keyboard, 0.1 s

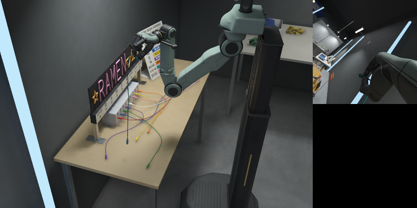R -105 804 1495, -59 60 -54, -36 -79 -49, 0, tips 22 45 128, 25 69 131, 8 54 77, -13 51 68. Base. Camera 2305, 0 59 81, 100 0 0

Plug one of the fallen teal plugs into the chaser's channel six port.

> a1 f6 s21 q1 j1 index 0 -1 -1
